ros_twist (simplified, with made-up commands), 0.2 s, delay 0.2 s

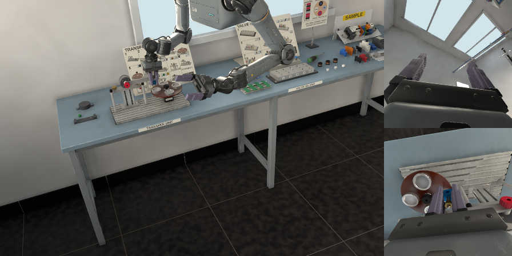R 297 -219 1000, 5 1 -100, 98 -21 5, 20. L 423 290 1199, 96 -6 28, 18 90 -40, 94. Base. Camera 1119 1434 1871, -44 -71 -55, -81 58 -9

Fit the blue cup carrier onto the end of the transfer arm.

right_twist: {linear: {x: -0.005, y: -0.019, z: 0.001}, angular: {x: 0.00, y: 0.00, z: 0.00}}
right_gripper: {position: 0.000}
left_twist: {linear: {x: 0.000, y: 0.000, z: 0.000}, angular: {x: 0.00, y: 0.00, z: 0.00}}
left_gripper: {position: 0.094}
cmd_vel: {linear: {x: 0.000, y: 0.000}, angular: {z: 0.00}}
